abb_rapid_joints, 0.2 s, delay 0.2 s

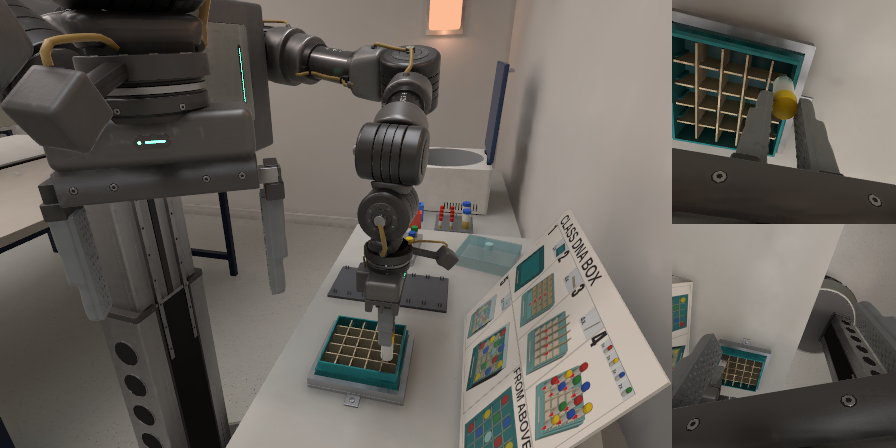R joints 145 59 -134 131 -77 23 -148, 380 -401 1240, 0 0 -100, -84 -55 0, 110. L joints 83 -14 -108 76 -72 -3 6, 449 -82 979, 1 0 -100, 8 -100 0, 19. Torso joints 904. Base. Camera 567 -594 1391, -33 86 -39, 94 35 -3
T_ROB_R: MoveAbsJ [145.0,58.6,-133.5,131.4,-77.4,23.0,-148.4], vmax, fine, tool0;
T_ROB_R: g_MoveTo 110.0;
T_ROB_L: MoveAbsJ [83.4,-14.0,-108.4,76.3,-72.2,-2.7,5.8], vmax, fine, tool0;
T_ROB_L: g_MoveTo 19.1;
Set_torso [903.6];
Set_base [0.0,0.0,0.0];

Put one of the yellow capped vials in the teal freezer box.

T_ROB_L: MoveAbsJ [82.6,-13.9,-109.0,75.6,-71.5,-3.1,5.0], vmax, fine, tool0;
T_ROB_L: g_MoveTo 13.6;
Set_base [-0.1,0.0,0.0];
